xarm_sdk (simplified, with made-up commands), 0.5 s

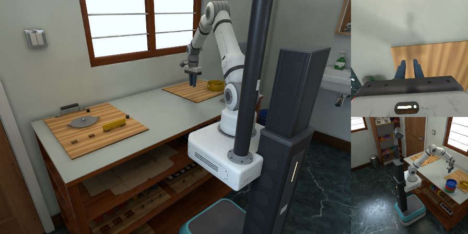R 600 -212 105, 0 -1 -100, 100 7 0, 20. Base. Camera -453 713 541, 72 -54 -43, -60 -80 -1
arm.set_servo_cartesian([599.8, -211.7, 105.4, 179.8, 0.4, 94.1])
arm.set_gripper_position(158)
base.move(0.0, 0.0, 0.0)

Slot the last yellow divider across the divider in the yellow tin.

arm.set_servo_cartesian([578.4, -69.3, 105.9, 180.0, 0.1, 94.1])
base.move(0.1, 0.0, 0.0)
